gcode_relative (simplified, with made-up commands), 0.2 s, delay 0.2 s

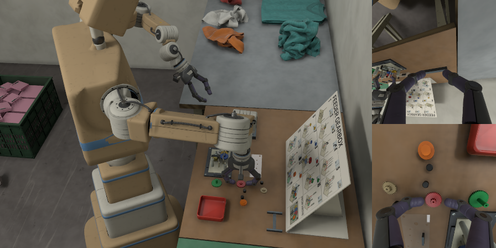R 379 -291 -1, 0 0 -100, -88 48 0, 37, tips 0 -27 130, 0 27 131. L 409 112 108, 46 -46 -76, 71 71 0, 35, tips 0 26 146, 0 -25 147. Base. Camera -66 -1200 1196, 21 72 -66, 94 -33 -7

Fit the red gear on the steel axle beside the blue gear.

T1 G91 G1 X0.0 Y0.0 Z0.0 A0.0 B0.0 C0.0 S25.5
T1 M100 (thumb) 0.0 3.0 0.0
T1 M100 (index) 0.0 -2.6 -0.1
T2 G91 G1 X0.0 Y0.0 Z0.0 A0.0 B0.0 C0.0 S34.4
